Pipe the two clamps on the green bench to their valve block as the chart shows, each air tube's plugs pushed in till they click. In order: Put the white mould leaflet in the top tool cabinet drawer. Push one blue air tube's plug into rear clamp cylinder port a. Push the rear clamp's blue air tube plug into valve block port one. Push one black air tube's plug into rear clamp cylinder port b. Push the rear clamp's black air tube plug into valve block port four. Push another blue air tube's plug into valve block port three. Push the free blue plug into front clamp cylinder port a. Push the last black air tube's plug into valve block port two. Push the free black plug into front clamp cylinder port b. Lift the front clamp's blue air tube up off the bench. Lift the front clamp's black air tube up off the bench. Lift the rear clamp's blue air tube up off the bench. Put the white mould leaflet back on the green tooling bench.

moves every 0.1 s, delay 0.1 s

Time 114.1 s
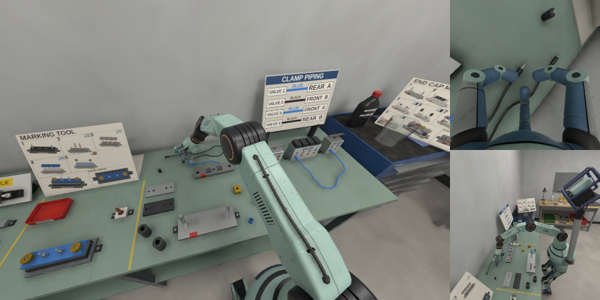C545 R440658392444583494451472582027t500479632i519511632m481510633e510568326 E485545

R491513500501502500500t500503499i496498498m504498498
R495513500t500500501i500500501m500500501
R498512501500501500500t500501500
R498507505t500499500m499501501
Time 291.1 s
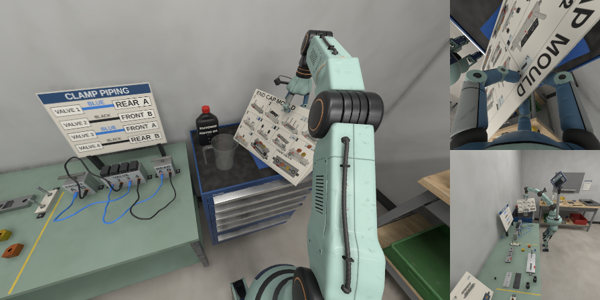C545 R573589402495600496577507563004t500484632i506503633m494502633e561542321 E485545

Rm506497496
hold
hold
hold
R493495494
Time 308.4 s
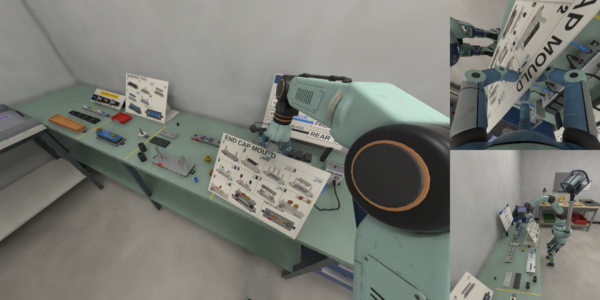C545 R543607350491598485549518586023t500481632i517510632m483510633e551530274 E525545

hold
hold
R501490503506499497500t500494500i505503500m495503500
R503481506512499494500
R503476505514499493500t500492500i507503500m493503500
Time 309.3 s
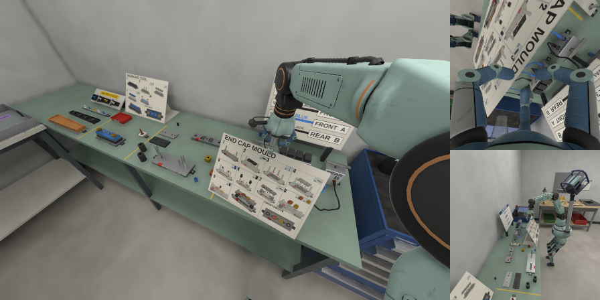C545 R544595352505599510547489587039t500473632i523514632m476514633e549520261 E525545

R488473477510500495500
R492483485506500497500
hold
hold
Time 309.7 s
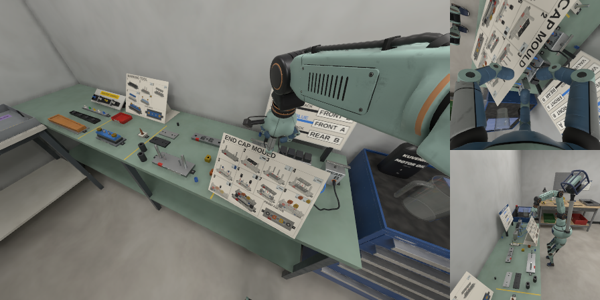C545 R541586345511597522546475585040t500472633i524514632m476514633e549513247 E525545

hold
R494494486
R488488472
R485486467
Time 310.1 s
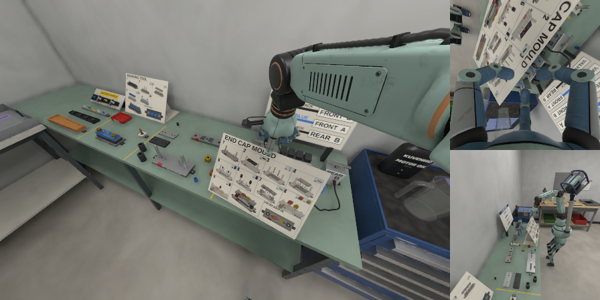C545 R538583340511597522546476585040t500472633i524514632m476514633e549511241 E525545

R485487468
R485487469
R486488471
R492492482
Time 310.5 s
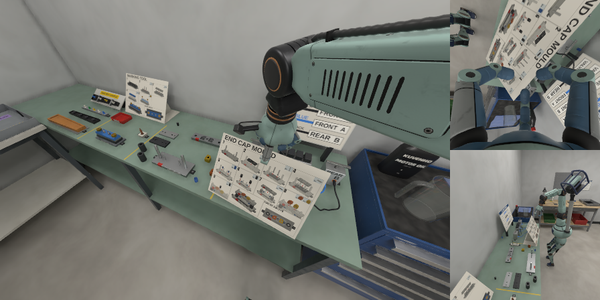C545 R533578328511597522546475585040t500472633i524514632m476514633e550508232 E525545

R497497494
hold
hold
hold
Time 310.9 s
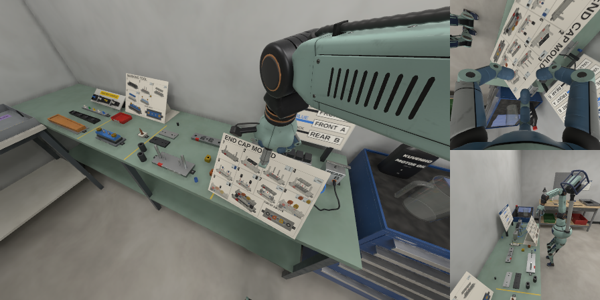C545 R531577325511597522546476586040t500472633i524514632m476514633e551508228 E525545

hold
hold
hold
hold
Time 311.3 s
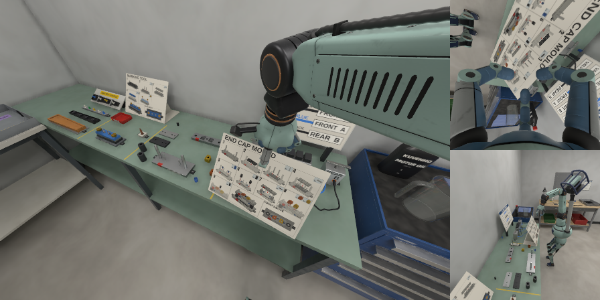C545 R531577325511597521546476586040t500472633i524514632m476514633e551508229 E525545

hold
hold
hold
hold
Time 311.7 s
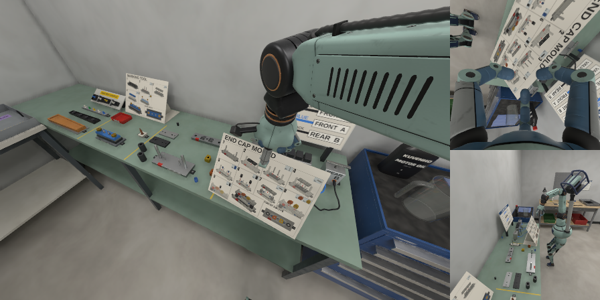C545 R531577325511597521546476586040t500472633i524514632m476514633e551508229 E525545

done
